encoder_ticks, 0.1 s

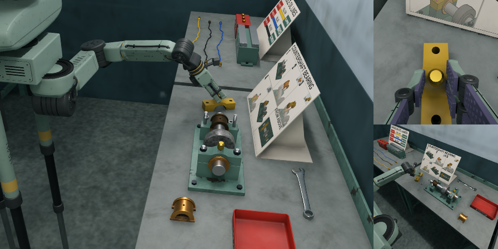R joints -92 89 78 109 -69 -71 141, 742 339 925, 60 22 -77, 34 -94 -1, 26. Torso joints 620. Base. Camera 683 -1016 1651, -3 84 -55, 99 8 6
1005,3059,2931,3293,1268,1241,3651,26,620,0,0,2048

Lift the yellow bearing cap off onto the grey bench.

1005,3055,2931,3291,1264,1242,3652,63,620,0,0,2048
